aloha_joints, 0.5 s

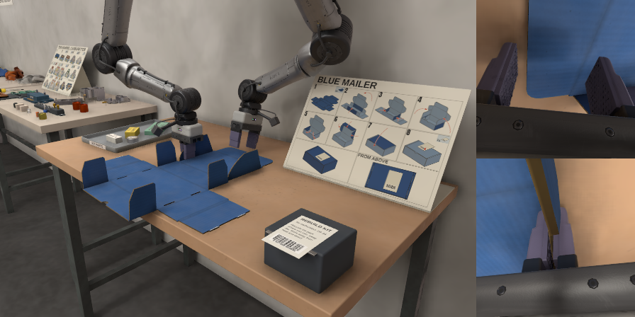R joints 3 31 -104 105 -4 -75 -77, -22 -104 17, 0 0 -100, 0 -100 0, 2. L joints -46 9 -69 82 -61 -63 4, -182 -14 36, 26 0 -97, 97 -1 26, 70. Torso joints 585. Base. Camera 658 810 409, -66 -67 -34, -71 70 0
[-0.795, 0.162, -1.197, 1.430, -1.069, -1.098, 0.069, 0.74, 0.052, 0.540, -1.815, 1.841, -0.075, -1.304, -1.345, 0.02, 0.585, 0.000, 0.000, 0.000]

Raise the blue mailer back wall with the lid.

[-0.786, 0.156, -1.192, 1.413, -1.069, -1.089, 0.087, 0.74, 0.074, 0.547, -1.803, 1.854, 0.021, -1.291, -1.382, 0.03, 0.585, 0.000, 0.000, 0.000]
